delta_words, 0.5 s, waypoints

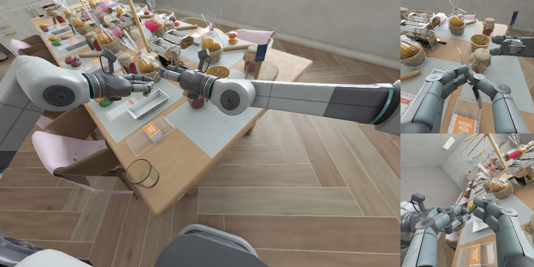R -127 228 388, -81 0 58, 47 58 66, 22, tips 0 -20 145, 12 19 147, -12 19 147. L -198 268 391, 50 51 70, 81 0 -59, 0, tips 0 6 143, 12 -5 145, -12 -7 146. Camera 1212, -8 83 55, 100 9 0

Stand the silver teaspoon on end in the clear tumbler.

R left 2 up 1 away 4 tipnear 11 cw 4 tipright 2 open 1t500500500i500500500m500500500 L right 3 near 1 tipaway 2 tipleft 10t500501500i500500501m500502500
